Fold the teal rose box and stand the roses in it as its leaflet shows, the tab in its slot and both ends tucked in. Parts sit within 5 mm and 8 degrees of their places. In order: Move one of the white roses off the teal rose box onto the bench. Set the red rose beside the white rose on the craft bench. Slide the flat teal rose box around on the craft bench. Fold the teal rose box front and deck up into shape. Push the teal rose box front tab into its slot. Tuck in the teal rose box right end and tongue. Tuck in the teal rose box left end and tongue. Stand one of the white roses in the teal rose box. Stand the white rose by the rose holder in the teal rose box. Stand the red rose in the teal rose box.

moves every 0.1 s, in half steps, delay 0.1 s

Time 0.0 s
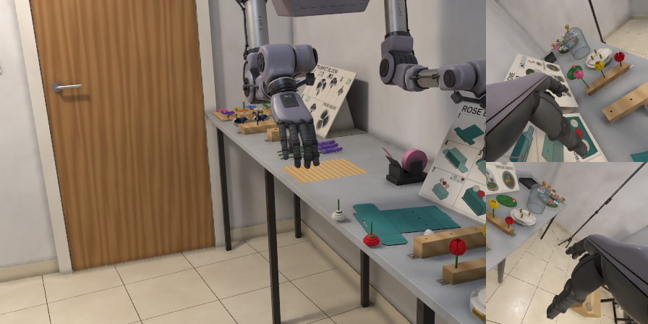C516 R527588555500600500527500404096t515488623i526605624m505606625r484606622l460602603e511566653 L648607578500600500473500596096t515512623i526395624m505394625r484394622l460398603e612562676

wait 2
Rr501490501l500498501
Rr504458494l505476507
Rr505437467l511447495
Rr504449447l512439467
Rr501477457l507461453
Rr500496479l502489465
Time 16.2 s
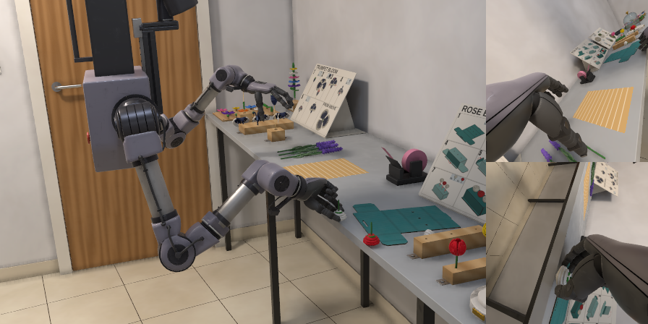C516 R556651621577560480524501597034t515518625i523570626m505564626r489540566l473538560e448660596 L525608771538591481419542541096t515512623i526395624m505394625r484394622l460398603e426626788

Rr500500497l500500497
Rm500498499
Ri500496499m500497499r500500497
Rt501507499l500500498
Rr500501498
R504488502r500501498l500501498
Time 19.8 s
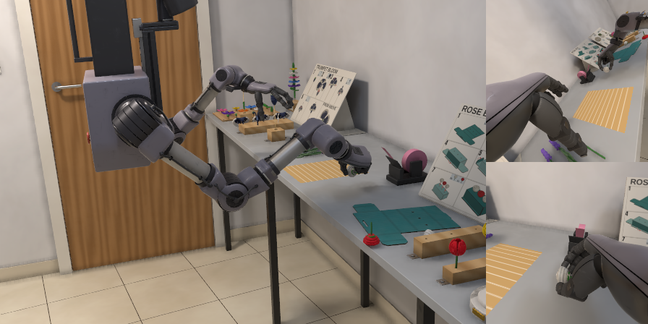C516 R581640686498580560597488519026t515523624i522566625m505562624r488541560l473539554e484636643 L525608771538591481419542541096t515512623i526395624m505394625r484394622l460398603e426626788

R515506540524516519500
R513516538520514515500
R512532534513510510500
R509542525507504505500
R504540515504502502500
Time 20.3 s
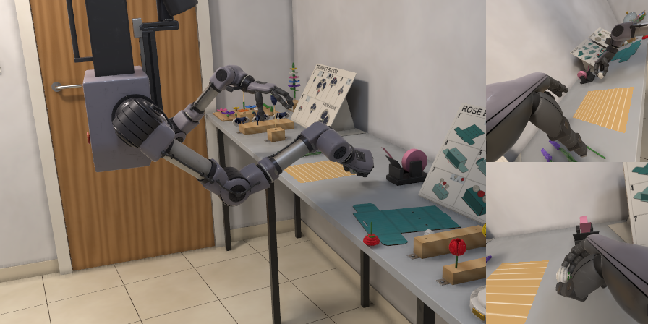C516 R584645697495568574600500507026t515523624i522566625m505562624r488541560l473539554e484634645 L525608771538591481419542541096t515512623i526395624m505394625r484394622l460398603e426626788

R501530504
hold
hold
hold
hold
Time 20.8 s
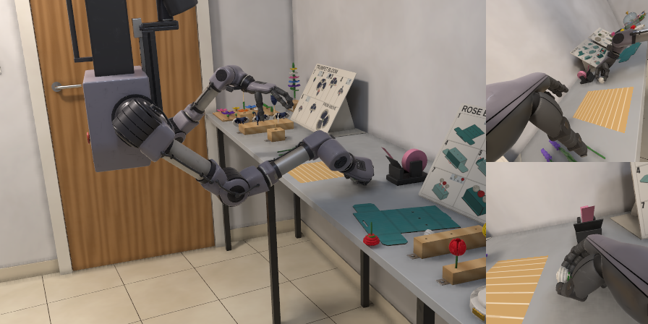C516 R585650698495567574600500507026t515523624i522566625m505562624r488541560l473539554e484635645 L525608771538591481419542541096t515512623i526395624m505394625r484394622l460398603e426626788

Rt500503500i500498500m500499500
R500498500t500501500i500499500
Rt500499500i500501500m500501500
hold
R500498500t500499500i500501500m500502500
R500496500t500499500i500501500
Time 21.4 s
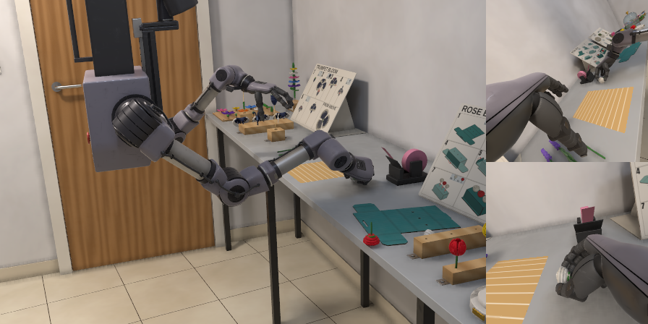C516 R585649698495567574600500507029t515522624i522567625m505564624r488541560l473539554e484635645 L525608771538591481419542541096t515512623i526395624m505394625r484394622l460398603e426626788

R501482494t500497500i500503500m500503500
R500464486t500493500i501508500m500509500r500500502l500499502
R494446471496498498500t500491500i501511500m500514501r500499504l500499503
R487440458491496495500t500492500i501510500m500514501r500499504l500499504
R485454444483492490500t500496500r500499503
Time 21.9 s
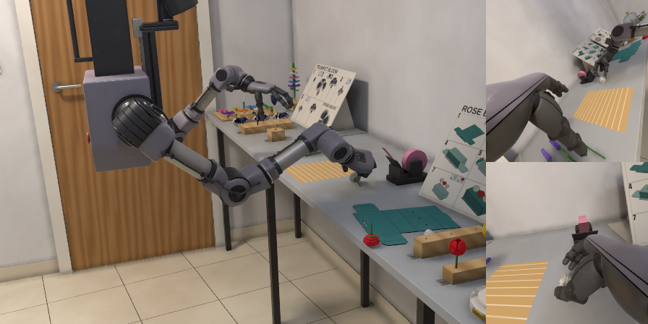C516 R583639692496569572600498508050t515513624i523578625m505577625r489540564l473538557e485635644 L525608771538591481419542541096t515512623i526395624m505394625r484394622l460398603e426626788

R486476436478488485500t500499500r500500502l500500502
R487492430474486483500t500501500i500501500
R487496430472484482500
R487498430470484482500
R487498430470486482500
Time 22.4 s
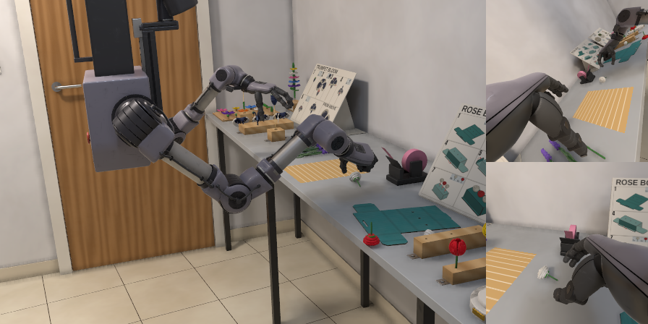C516 R580636673500584554597486522054t515512624i524581625m505581625r489540566l473538559e485638636 L525608771538591481419542541096t515512623i526395624m505394625r484394622l460398603e426626788

R487498430470486480500
R487498430470484480500
R487498430472484482500
R487500430472486482500
R487498430470486480500
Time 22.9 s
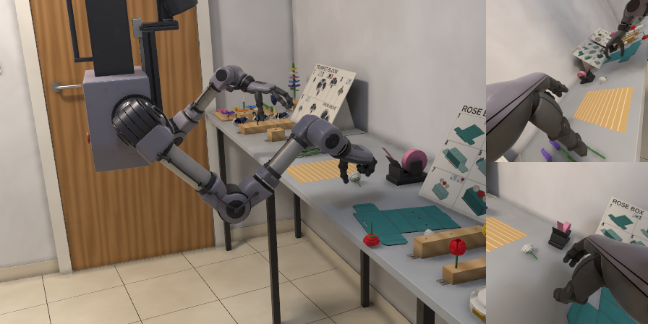C516 R576636652513595527588477541054t515512624i524581625m505581625r489540566l473538559e484642626 L525608771538591481419542541096t515512623i526395624m505394625r484394622l460398603e426626788

R485500431470486482500
R487500432472486482500
R487500430472486482500
R485500429470486482500
R485502431472486482500
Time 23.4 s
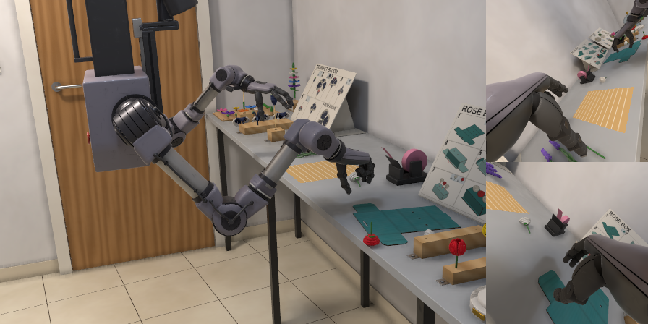C516 R573636634526596506579475556054t515512624i524581625m505581625r489540566l473538559e481646613 L525608771538591481419542541096t515512623i526395624m505394625r484394622l460398603e426626788

R485502429472484482500
R485502427470484480500
R487500428470486480500
R487502430472486482500
R485502429472486482500
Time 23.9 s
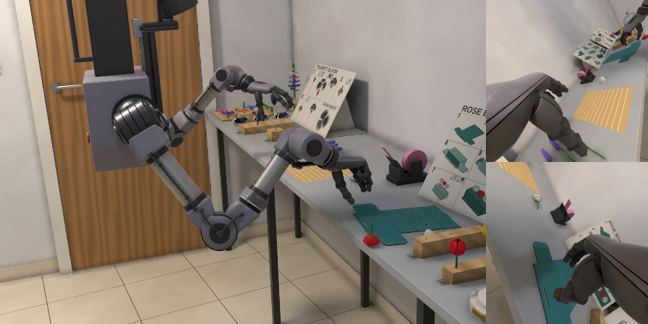C516 R570636613544588484565481574054t515512624i524581625m505581625r489540566l473538559e474648593 L525608771538591481419542541096t515512623i526395624m505394625r484394622l460398603e426626788

R485504427472486480500
R485504427470486480500
R485504427472486480500
R485504427472486480500
R485502426470486480500
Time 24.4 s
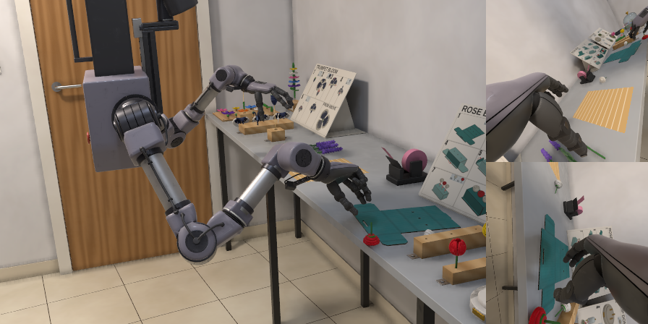C516 R566636593562572469552492585054t515512624i524581625m505581625r489540566l473538559e461642564 L525608771538591481419542541096t515512623i526395624m505394625r484394622l460398603e426626788

R485504427472486482500
R486504434474486483500
R491502459483490488500
R498500486
R502500500500500500500
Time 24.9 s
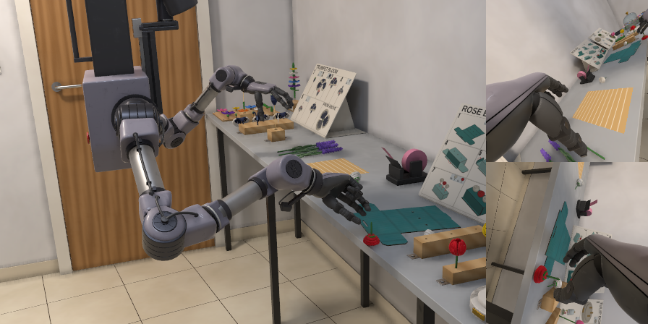C516 R565636581572560465544500590054t515512624i524581625m505581625r489540566l473538559e450625542 L525608771538591481419542541096t515512623i526395624m505394625r484394622l460398603e426626788

hold
R502504498
R509526493
R515548492
R519556492
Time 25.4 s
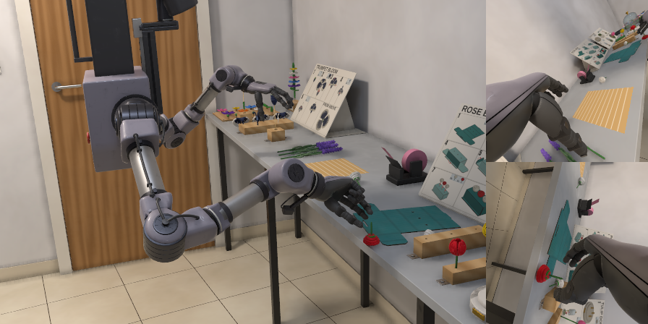C516 R566642580571560465544500590054t515512624i524581625m505581625r489540566l473538559e450630546 L525608771538591481419542541096t515512623i526395624m505394625r484394622l460398603e426626788

R517548494
R513540492
R509530493
R504516497
hold
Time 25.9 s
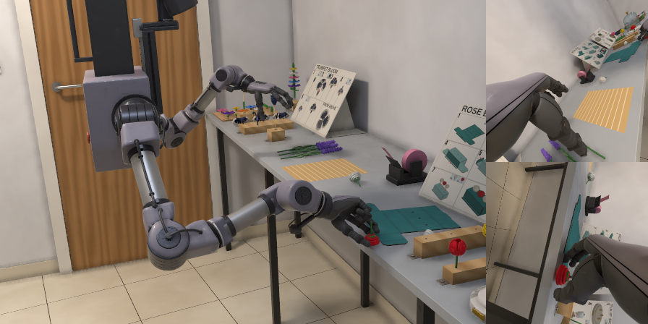C516 R570651579572560465544500590054t515512624i524581625m505581625r489540566l473538559e450637552 L525608771538591481419542541096t515512623i526395624m505394625r484394622l460398603e426626788

hold
R500500500t500502500i500498500m500498500
Rt500505500i500495500m500495500
Rt500505500m500495500
Rt500505500i500495500m500495500
Rt500504500i500495500m500495500
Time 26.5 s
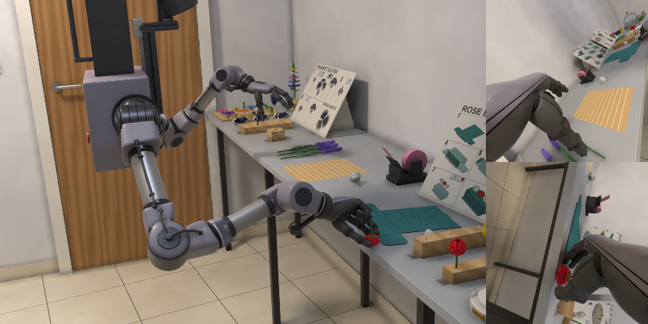C516 R570651579572560465544500590042t515518624i523575625m505575625r489540566l473538559e450637553 L525608771538591481419542541096t515512623i526395624m505394625r484394622l460398603e426626788

Rt500504500i500495500m500495500
Rt500504500i500496500m500495500
Rt500504500i500496500m500495500
Rt500499500i500501500m500495500
Ri500501500m500495500
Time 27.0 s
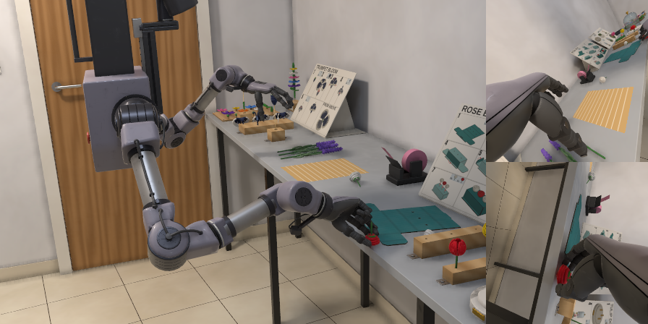C516 R570651579572560465544500590035t515520625i523572625m505567625r489540566l473538559e450637553 L525608771538591481419542541096t515512623i526395624m505394625r484394622l460398603e426626788

Rm500495500
Rt500504500i500498500m500499500
Rt501507499i500497500m500500499r500500499l500500499
Rr500500497l500500497
Rt500506499i500497500m500497499
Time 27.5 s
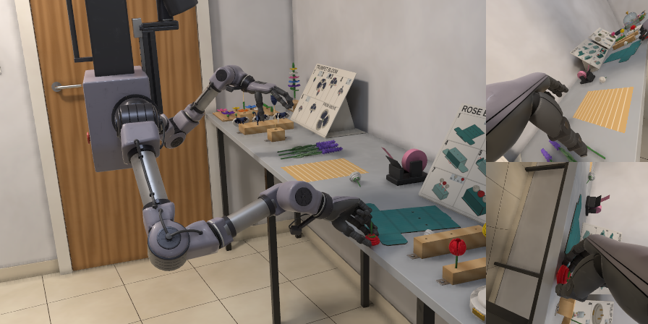C516 R570651579572560465544500590033t515522624i523571626m505567625r489540564l473538557e450637553 L525608771538591481419542541096t515512623i526395624m505394625r484394622l460398603e426626788

Ri500497499m500496499r500500497
Rr500501498l500501498
Ri500497499r500501498
Rr500501498
R502496502l500500499
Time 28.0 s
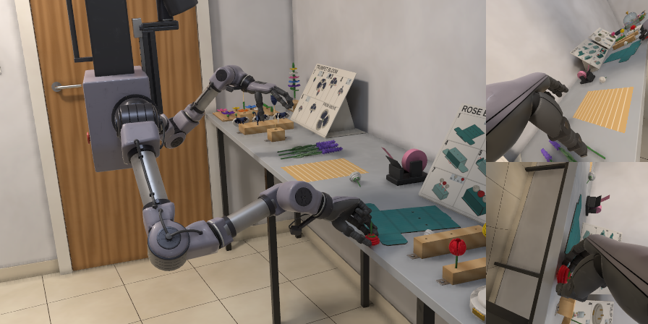C516 R570651579571560465544500590031t514522624i523570625m505566625r488541561l473539555e450637553 L525608771538591481419542541096t515512623i526395624m505394625r484394622l460398603e426626788

R505476509t501505499
R510454517502502502500
R514450534507504507500
R518458551515506512500
R516476563520508519500
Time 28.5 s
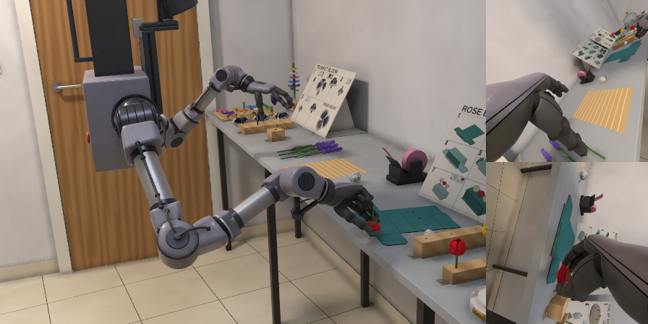C516 R572642585568565466546498589030t515522624i523570625m505566625r488541560l473539554e458640559 L525608771538591481419542541096t515512623i526395624m505394625r484394622l460398603e426626788

R516488567525510523500
R516494567527510526500
R516496567529512526500
R514496566527512526500
R513496568527510526500
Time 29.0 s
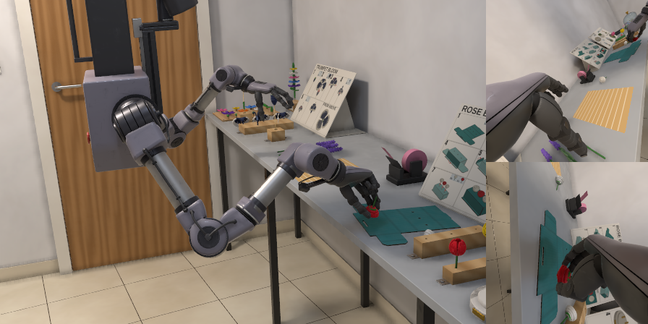C516 R575641603548585479556488582030t515523624i523570625m505565625r488541560l473539554e474645582 L525608771538591481419542541096t515512623i526395624m505394625r484394622l460398603e426626788

R516496567527510526500
R516498565527512526500
R516498565529512526500
R514498564527510526500
R514498564527510526500
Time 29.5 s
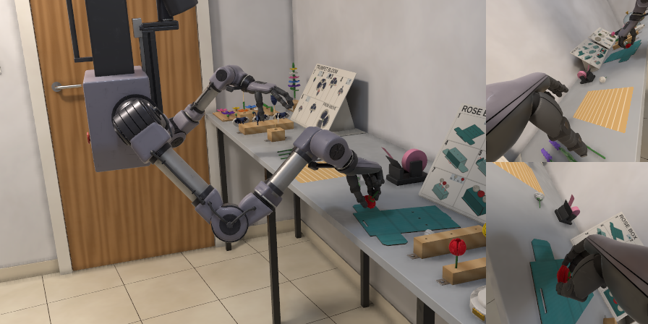C516 R579641622524597499568484572030t515523624i523570625m505565625r488541560l473539554e485642599 L525608771538591481419542541096t515512623i526395624m505394625r484394622l460398603e426626788

R516498565527512524500
R516498565527512526500
R514500564527510526500
R514500562527510524500t499504500
R514500562529512524500
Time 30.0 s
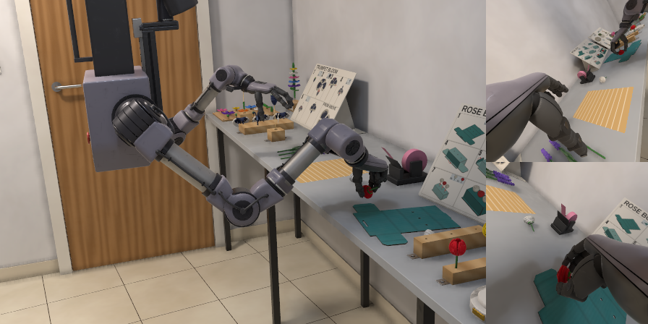C516 R582640642500597525579484559029t515523624i523570625m505565625r488541560l473539554e492636611 L525608771538591481419542541096t515512623i526395624m505394625r484394622l460398603e426626788

R514500564529512524500
R514500564527512524500t500505499i500497500m500497499
R514502564527512526500
R514502564527512526500
R514502564527512526500
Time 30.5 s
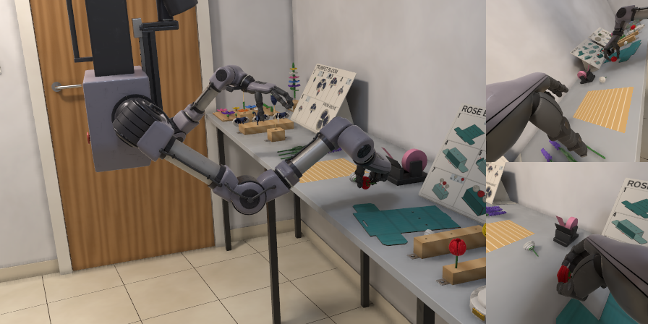C516 R585640658484587547587490548028t514524624i522569625m505565625r488541560l473539554e497631619 L525608771538591481419542541096t515512623i526395624m505394625r484394622l460398603e426626788

R514502564529512524500t501505499m500496499
R514506562527510524500
R512510560525510521500r500500499l500500499
R509522552518508516500t501506499i500497499
R507538541511506509500t501507499m500496499r500501498l500501499
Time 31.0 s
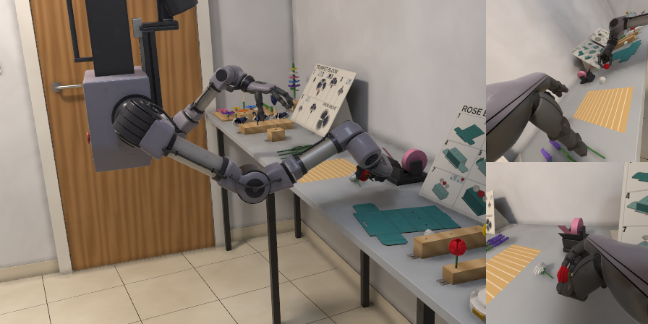C516 R588642675473569567592499539027t514524624i522568625m505564625r488541559l473539554e499626625 L525608771538591481419542541096t515512623i526395624m505394625r484394622l460398603e426626788

R505544527505504505500t501506499m500497499l500501499
R502538512t501505499i500498500
R501522504t500504500r500500501
R500508500l500499501
Rr500499501
